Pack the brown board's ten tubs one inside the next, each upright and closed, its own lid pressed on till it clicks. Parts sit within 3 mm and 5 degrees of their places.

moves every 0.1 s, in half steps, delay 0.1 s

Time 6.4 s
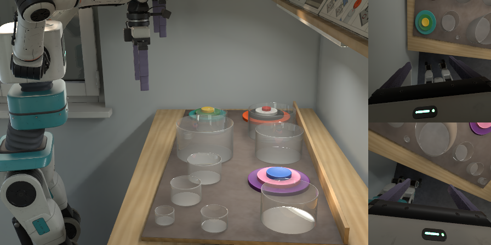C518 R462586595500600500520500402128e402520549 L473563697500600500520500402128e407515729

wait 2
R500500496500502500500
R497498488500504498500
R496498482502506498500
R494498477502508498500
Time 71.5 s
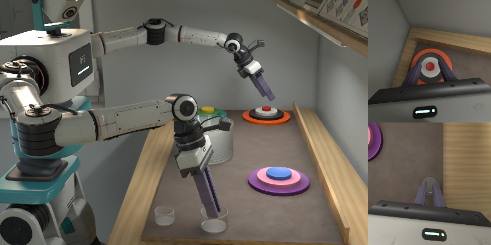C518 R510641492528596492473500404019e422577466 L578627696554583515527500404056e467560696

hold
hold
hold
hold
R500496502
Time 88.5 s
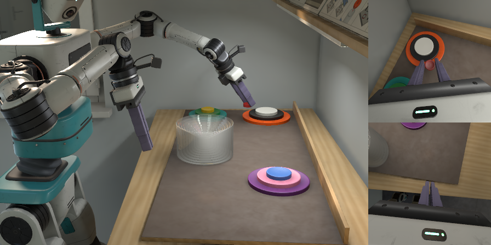C518 R469611526525597498489501401005e418567464 L555629681552582523541500409035e459554706

L414496444500486502500
L414500444500486502500
L416502444500484502500
L416504442500484502500
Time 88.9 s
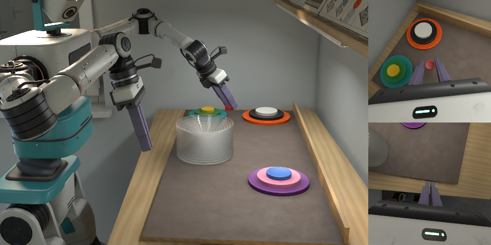C518 R469611526525597498489500401005e419567464 L536628669549583528551500414035e457551706

L414508442500484502500
L414510444500484502500
L416512444500484502500e528488459
L418514446500486502500e531490449
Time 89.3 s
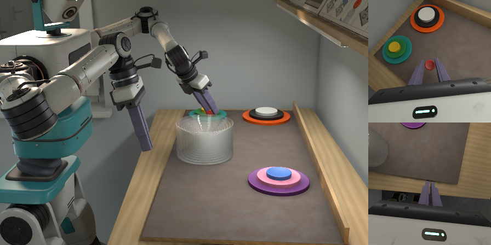C518 R469611526525597498489500401005e419567464 L517629657545582534561500420035e462550701

L423514449500486502500e531496449
L438514458498488502500e526502455
L455512470498492500500
L476506484500496500500
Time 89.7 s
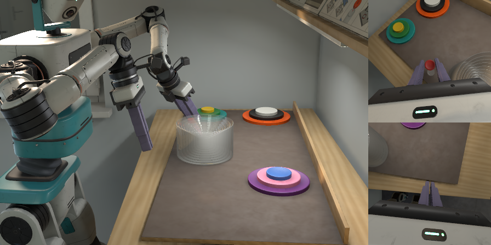C518 R470611526525597498489500401005e419567464 L501631646541583538568500427035e468548690

hold
hold
hold
L500520500
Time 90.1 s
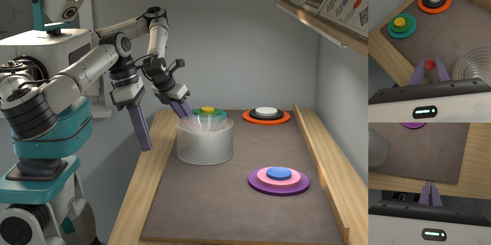C518 R470611526525597498489500401005e419567464 L498632644540583539570500428035e470549687

L500538498
L502536498
L500526500498500500510
L500514500498500500508
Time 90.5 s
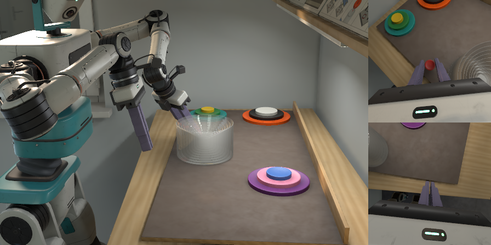C518 R470611526525597498489500401005e419567464 L498638644540583539570500428035e471552686

hold
hold
L500498500500500502500
L498490500491500509500
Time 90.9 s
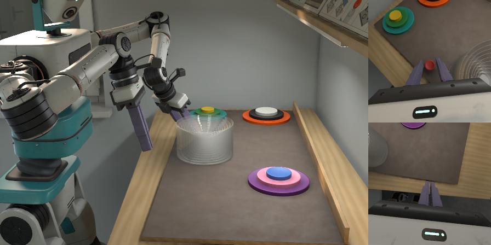C518 R470611526525597498489500401005e419567464 L498640644540583539570500428043e471553686

L498484498482500518500
L498488498480500522500
L498498498480500522466
L498502496478500522500
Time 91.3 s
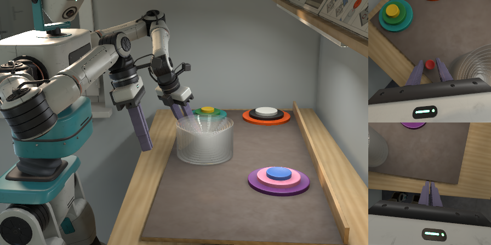C518 R469611526525597498489500401005e419567464 L497638643530591530570500428043e467552694

L498504498478500522500
L498504498478500522500
L496504496478500522500
L498502496478500522500
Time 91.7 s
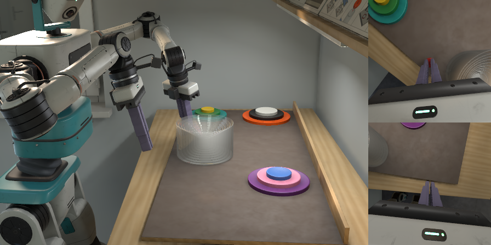C518 R469611526525597498489500401005e419567464 L497638643514598514570500428008e462555702

L498502498480500520500
L500502498487500511500
hold
hold
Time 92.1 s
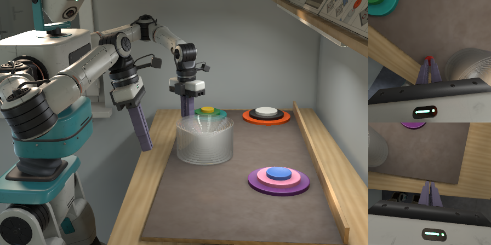C518 R470611526525597498489500401005e419567464 L497639642500600500570500428008e459558706

L498500500502500500503
L500500500500500500503
L500500500500500500503
L500500500500500500503
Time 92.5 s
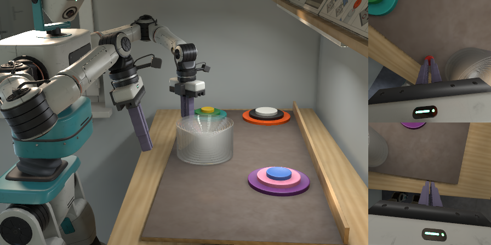C518 R470611526525597498489500401005e419567464 L496639642500600500570500428008e459558706

L500500500500500500495
hold
hold
hold
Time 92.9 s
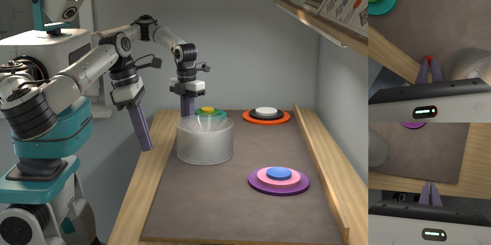C518 R470611526525597498489500401005e419567464 L496639642500600500570500428006e459558706

hold
L500508500
L498516500
L498518500
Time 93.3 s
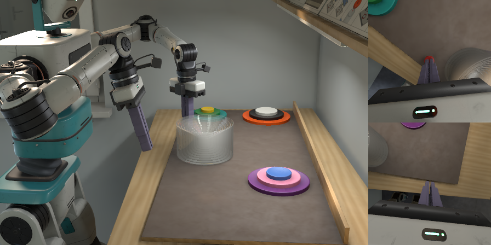C518 R469611526525597498489500401005e419567464 L496639642500600500570500428003e459558706

L500514500
hold
L500506500
hold
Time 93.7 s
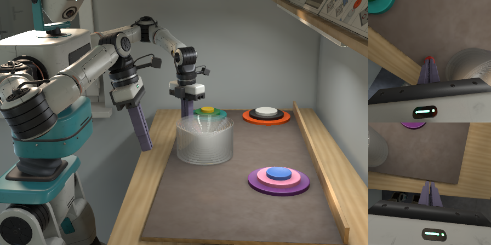C518 R469611526525597498489500401005e419567464 L496642642500600500570500428003e460559706

hold
L500512502e503496494
L498518502e503496494
L498524502e502508500
L496530502
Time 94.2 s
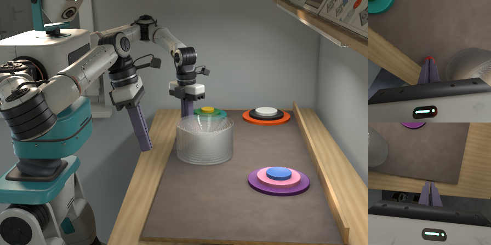C518 R469611526525597498489500401005e419567464 L496642642501600500570499428003e460558706

hold
hold
L498520502
L498514502
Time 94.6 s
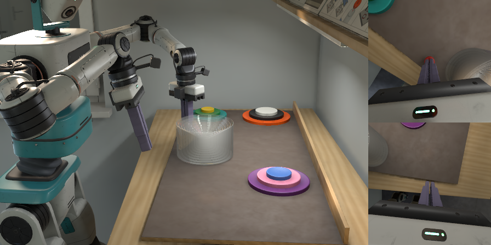C518 R469611526525597498489500401005e419567464 L496642642501600500570499428003e460559706

L500508502
L500504502
hold
L500504500
hold
